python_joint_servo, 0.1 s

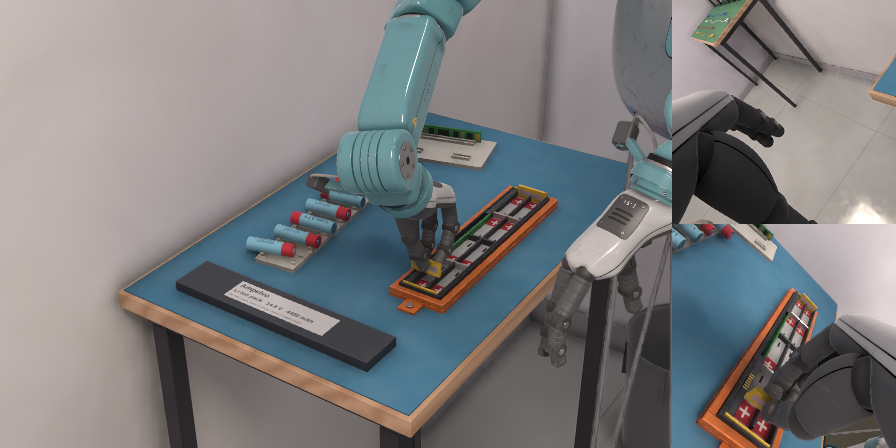R joints 24 35 -57 76 -124 105 18, 240 -316 52, -8 -1 -100, -96 -28 8, 0, tips 15 39 124, 22 53 125, 4 54 125. L joints 5 6 -65 104 -28 -84 65, 282 -25 134, 0 0 -100, -100 0 0, 96, tips 15 12 123, 21 -106 124, 4 -106 125. Torso joints 489. Base. Camera 957 497 736, -50 -70 -51, -80 60 -3
right.servo_j([0.414, 0.617, -0.999, 1.330, -2.172, 1.830, 0.311])
right.gripper.move(0.000)
right.move_thumb(0.015, 0.039, 0.124)
right.move_index(0.022, 0.053, 0.125)
right.move_middle(0.004, 0.054, 0.125)
left.servo_j([0.094, 0.097, -1.136, 1.810, -0.484, -1.473, 1.130])
left.gripper.move(0.096)
left.move_thumb(0.015, 0.012, 0.123)
left.move_index(0.021, -0.106, 0.124)
left.move_middle(0.004, -0.106, 0.125)
torso.move(0.489)
base.move(0.000, 0.000, 0.000)

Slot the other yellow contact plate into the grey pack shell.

right.servo_j([0.441, 0.583, -1.009, 1.290, -2.167, 1.831, 0.318])
right.move_thumb(0.017, 0.055, 0.118)
right.move_index(0.021, 0.043, 0.121)
right.move_middle(0.004, 0.049, 0.122)
left.servo_j([0.094, 0.097, -1.136, 1.814, -0.483, -1.476, 1.128])
torso.move(0.488)
